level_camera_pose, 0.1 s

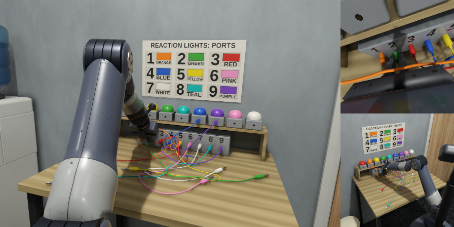R -80 310 955, 21 72 66, 95 -1 -30, 13. Base. Camera 1175, 1 20 98, 100 -3 0
R480577489521572566595499470013 B500500500

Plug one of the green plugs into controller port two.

R481577492521571567595500470000
